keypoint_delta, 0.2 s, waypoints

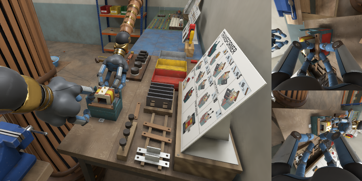R -186 357 419, 17 71 69, 81 -50 31, 35, tips 0 -28 179, 27 0 179, 0 27 179, -27 0 179. L -129 445 642, -22 61 -76, -57 55 61, 35, tips 0 27 179, 28 0 178, 0 -27 179, -27 0 179. Base. Camera 542, 0 58 82, 100 0 0

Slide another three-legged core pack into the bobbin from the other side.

R510501506506497501495509493t500505500i495500500m500495500r505500500 L503492511t500500500i500500500m500499500r500500499 B500500500
